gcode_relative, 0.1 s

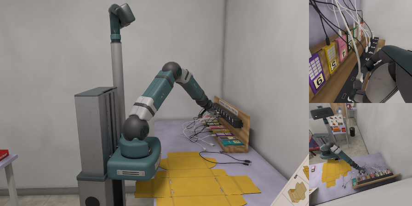R 496 605 188, 75 16 -64, -19 98 2, 5, tips 18 33 107, 18 60 107, 6 45 64. Base. Camera 264 -845 580, -14 97 -20, 99 14 -3

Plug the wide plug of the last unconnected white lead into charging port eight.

G91 G1 X5.5 Y0.5 Z-1.1 A0.0 B-0.2 C-0.4 S0.0
